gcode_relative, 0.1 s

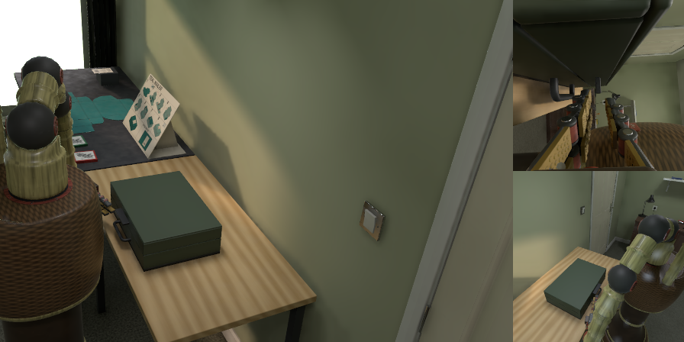R 312 229 96, 20 -98 1, -1 0 100, 19. Base. Camera -273 -1370 1209, 54 69 -48, 82 -57 10

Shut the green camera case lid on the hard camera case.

G91 G1 X-1.7 Y6.1 Z11.2 A0.0 B0.0 C0.0 S35.7
